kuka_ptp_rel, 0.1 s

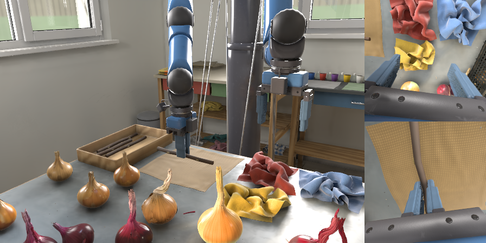R joints -36 50 16 0 -66 -57, 546 123 56, 0 0 -100, -100 -5 0, 12. L joints 24 25 88 0 -113 -24, 530 420 202, 0 0 -100, 0 100 0, 94. Torso joints 735. Base. Camera 1263 676 452, -75 -58 -31, -60 80 -3

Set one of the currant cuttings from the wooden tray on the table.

R: PTP_REL {A1 0.18, A2 -0.95, A3 1.91, A4 -0.03, A5 -0.98, A6 -0.16}
R: GRIP(9.7)
L: PTP_REL {A1 -0.21, A2 -0.10, A3 0.19, A4 0.04, A5 -0.12, A6 0.22}
SET_base({forward 0.0, left 2.3, turn_left 0.00})
